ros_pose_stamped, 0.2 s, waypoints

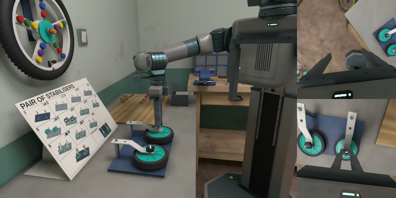R 548 -141 95, 0 0 -100, -70 -72 0, 28. L 563 300 304, 0 0 -100, 26 -97 0, 128. Base. Camera 978 519 442, -48 -83 -29, -86 51 -4
right_pose: {position: {x: 0.5481, y: -0.1414, z: 0.0946}, orientation: {x: -0.927, y: 0.375, z: 0.000, w: 0.000}}
right_gripper: {position: 0.0284}
left_pose: {position: {x: 0.5625, y: 0.3005, z: 0.3039}, orientation: {x: -0.992, y: -0.130, z: -0.001, w: 0.001}}
left_gripper: {position: 0.1280}
base: {forward: 0.0000, left: 0.0000, turn_left: 0.000}

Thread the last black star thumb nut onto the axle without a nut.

right_pose: {position: {x: 0.5481, y: -0.1411, z: 0.0888}, orientation: {x: -0.927, y: 0.375, z: 0.000, w: 0.000}}
right_gripper: {position: 0.0000}
left_pose: {position: {x: 0.5624, y: 0.3004, z: 0.3039}, orientation: {x: -0.992, y: -0.130, z: -0.001, w: 0.002}}
